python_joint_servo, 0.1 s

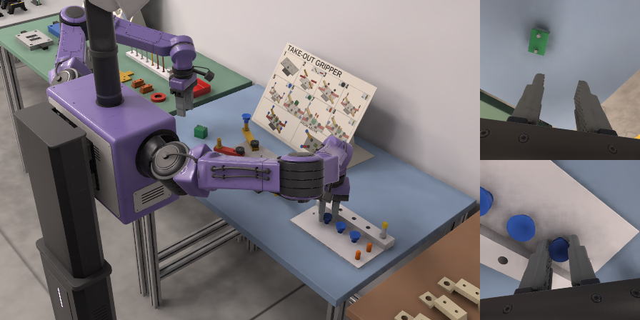R joints 123 64 38 104 -59 -78 9, 480 -364 879, 0 0 -100, -70 71 0, 24. L joints 126 59 53 118 76 92 -41, 444 242 971, 1 0 -100, -91 -42 0, 40. Torso joints 746. Base. Camera -562 -1171 1938, 55 62 -56, 75 -66 1
right.servo_j([2.149, 1.125, 0.661, 1.817, -1.032, -1.359, 0.154])
right.gripper.move(0.024)
left.servo_j([2.201, 1.029, 0.919, 2.064, 1.324, 1.603, -0.713])
left.gripper.move(0.040)
torso.move(0.746)
base.move(0.000, 0.000, 0.000)

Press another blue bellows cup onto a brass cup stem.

right.servo_j([2.183, 1.133, 0.659, 1.827, -1.010, -1.393, 0.164])
right.gripper.move(0.000)
left.servo_j([2.201, 1.030, 0.919, 2.064, 1.324, 1.603, -0.713])
